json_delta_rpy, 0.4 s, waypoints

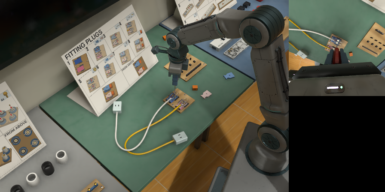R 490 -136 883, 0 0 -100, 25 -97 0, 20. Base. Camera 147 788 1932, 30 -57 -76, -90 -44 -2

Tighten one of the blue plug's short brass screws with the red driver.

{"arm": {"position": {"x": 10.6, "y": -3.5, "z": -4.6}, "rotation": {"roll": -0.2, "pitch": 0.0, "yaw": 50.6}, "grip": 0.13}}
